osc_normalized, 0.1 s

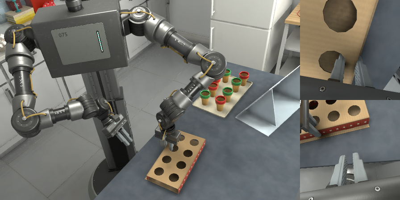R 353 120 973, 38 49 -79, 79 -61 0, 13. L 355 299 885, -3 -4 -100, -60 -80 5, 19. Base. Camera 1224 215 1905, -77 3 -63, 12 99 -11

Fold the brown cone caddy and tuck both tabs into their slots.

[0.000, 0.000, 0.000, 0.000, 0.000, 0.000, 0.76, 0.000, 0.002, 0.019, 0.022, -0.017, 0.000, 0.40, 0.000, 0.000, 0.000]
